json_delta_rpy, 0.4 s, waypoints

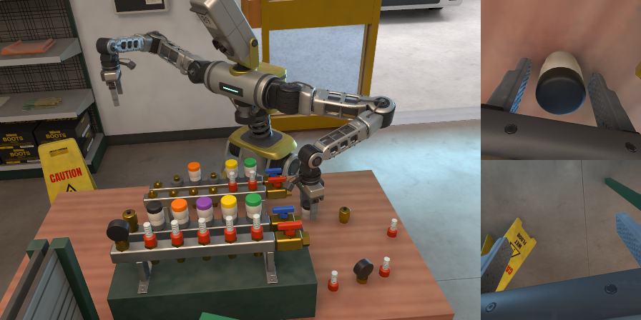R 321 -440 1098, 0 0 -100, 65 76 0, 110. L 209 419 877, 0 0 -100, -49 -87 0, 61. Base. Camera 1109 989 1759, -61 -58 -54, -67 74 -5

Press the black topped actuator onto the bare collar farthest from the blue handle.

{"right": {"position": {"x": -0.1, "y": -0.2, "z": 0.4}}, "left": {"position": {"x": 0.1, "y": 0.0, "z": -1.3}, "rotation": {"roll": -0.2, "pitch": -0.1, "yaw": 0.2}, "grip": 0.27}}
